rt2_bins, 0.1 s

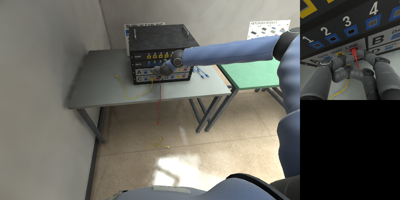R 927 -168 938, 75 9 -66, -22 -91 -37, 0, tips 0 1 168, 15 27 180, -15 -24 120. Base. Head -7 49. Camera 131 -16 1563, 64 -8 -76, -13 -99 0

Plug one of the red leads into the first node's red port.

0 128 128 128 128 128 128 254 128 128 128 128 128 128 128 128 128 128 128 128 128 128
